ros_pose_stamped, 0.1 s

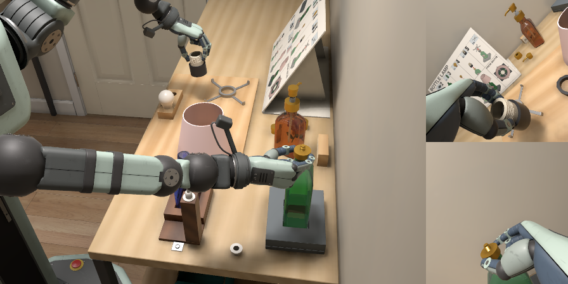R 662 244 988, 25 95 -20, 97 -25 0, 14, tips 13 22 104, 13 59 105, 5 38 53, -8 36 46. L 244 578 933, 10 5 -99, -90 -43 -11, 31, tips 13 -17 104, 20 -61 106, 6 -61 106, -8 -35 48. Base. Camera 829 -372 1545, -38 67 -64, 89 46 -5
right_pose: {position: {x: 0.6615, y: 0.2440, z: 0.9881}, orientation: {x: -0.613, y: -0.472, z: -0.500, w: 0.388}}
right_gripper: {position: 0.0140}
right_thumb: {thumb_x: 0.0131, thumb_y: 0.0215, thumb_z: 0.1040}
right_index: {index_x: 0.0128, index_y: 0.0586, index_z: 0.1048}
right_middle: {middle_x: 0.0053, middle_y: 0.0377, middle_z: 0.0530}
right_ring: {ring_x: -0.0083, ring_y: 0.0358, ring_z: 0.0464}
left_pose: {position: {x: 0.2445, y: 0.5783, z: 0.9329}, orientation: {x: -0.844, y: 0.534, z: -0.029, w: 0.046}}
left_gripper: {position: 0.0309}
left_thumb: {thumb_x: 0.0127, thumb_y: -0.0172, thumb_z: 0.1044}
left_index: {index_x: 0.0198, index_y: -0.0605, index_z: 0.1055}
left_middle: {middle_x: 0.0057, middle_y: -0.0610, middle_z: 0.1056}
left_ring: {ring_x: -0.0085, ring_y: -0.0351, ring_z: 0.0480}
base: {forward: 0.0000, left: 0.0000, turn_left: 0.000}

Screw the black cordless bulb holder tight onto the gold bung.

right_pose: {position: {x: 0.6617, y: 0.2435, z: 0.9861}, orientation: {x: -0.615, y: -0.472, z: -0.499, w: 0.387}}
right_gripper: {position: 0.0000}
right_thumb: {thumb_x: 0.0177, thumb_y: 0.0608, thumb_z: 0.0831}
right_index: {index_x: 0.0205, index_y: 0.0192, index_z: 0.0828}
right_middle: {middle_x: 0.0053, middle_y: 0.0377, middle_z: 0.0529}
right_ring: {ring_x: -0.0083, ring_y: 0.0358, ring_z: 0.0463}
left_pose: {position: {x: 0.2916, y: 0.5678, z: 0.9630}, orientation: {x: -0.856, y: 0.511, z: -0.044, w: 0.072}}
left_gripper: {position: 0.0162}
left_thumb: {thumb_x: 0.0138, thumb_y: -0.0347, thumb_z: 0.1003}
left_index: {index_x: 0.0188, index_y: -0.0524, index_z: 0.1040}
left_middle: {middle_x: 0.0046, middle_y: -0.0510, middle_z: 0.1023}
left_ring: {ring_x: -0.0084, ring_y: -0.0360, ring_z: 0.0470}
